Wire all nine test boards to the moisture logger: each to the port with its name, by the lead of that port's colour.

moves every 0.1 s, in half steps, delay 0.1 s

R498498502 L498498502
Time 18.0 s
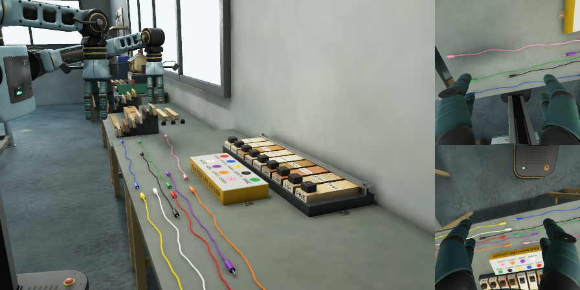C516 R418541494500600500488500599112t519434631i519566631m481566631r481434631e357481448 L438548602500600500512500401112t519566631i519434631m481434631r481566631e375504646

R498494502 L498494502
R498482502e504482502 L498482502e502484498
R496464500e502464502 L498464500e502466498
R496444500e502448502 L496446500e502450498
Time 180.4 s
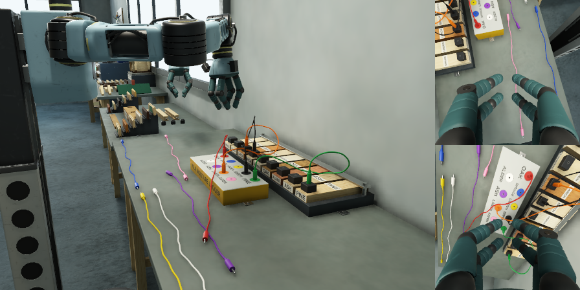C516 R504543518507600494573499568014t519485631i519515631m481515631r481485631e478499449 L461546609507587452401500486013t519515631i519485631m481485631r481516631e381503648

R522500347511496513500 L551502366441468482500e511532493
R522504349511496513500 L551506364444470481500e513538491
R521508359509496511500 L546516370450472481500e517546488
R518512373507498509500 L543524382456474482500e522550484
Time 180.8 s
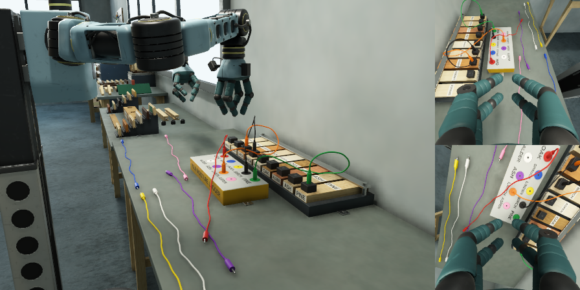C516 R507543493499600502571499570014t519485631i519515631m481515631r481485631e467499428 L470545586524566429405500468013t519515631i519485631m481485631r481515631e383508647

R513518401505498507500 L531532410465480485500
R511522431 L520536440475486488500
R504518462 L509528469
R500508484500500502500 L503516488494496495500
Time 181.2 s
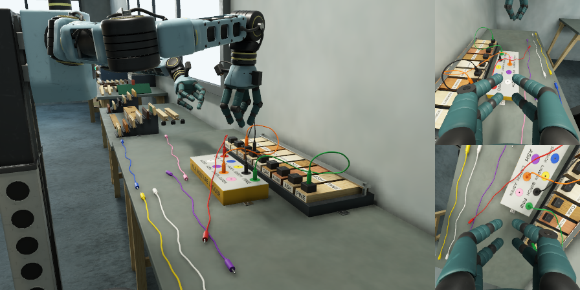C516 R510546474494600506570500571014t519485631i519515631m481515631r481485631e458499419 L477550568538547420410499457013t519515631i519485631m481485631r481515631e387516645

hold
hold
hold
hold
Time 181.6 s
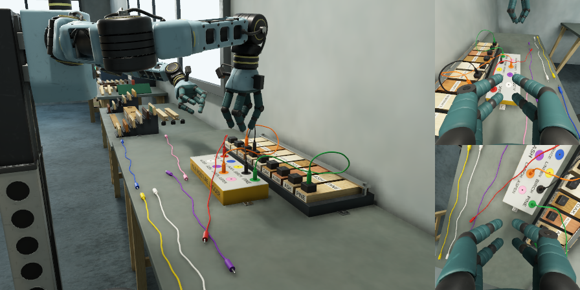C516 R510547472493600506570500571014t519485631i519515631m481515631r481485631e457499418 L478552567540544420411500455013t519515631i519485631m481485631r481515631e387518644

hold
R498500504
hold
R498500504
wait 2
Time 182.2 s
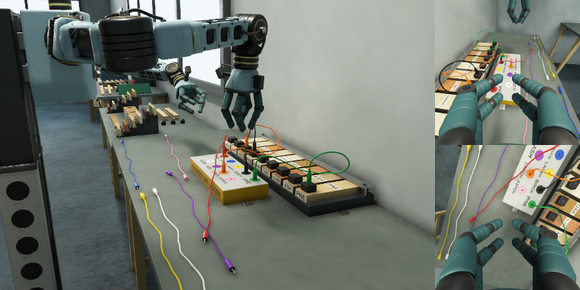C516 R510547472493600506570500571014t519485631i519515631m481515631r481485631e457499418 L478552567540544420411500455013t519515631i519485631m481485631r481515631e387518644

hold
B500498497
B499492487
B497483472
B495474458
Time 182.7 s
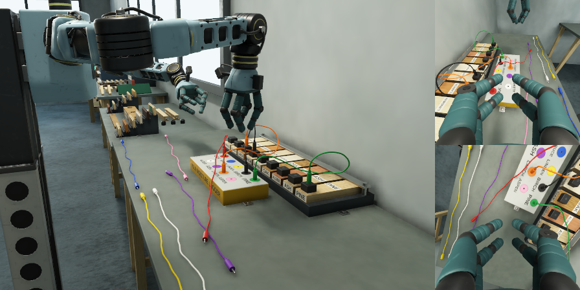C516 R510547468494600506572501570014t519485631i519515631m481515631r481485631e456499416 L479552563538544418409500458013t519515631i519485631m481485631r481515631e389518643

B493467446
B492462436
B491458429
L496498502 B490455426
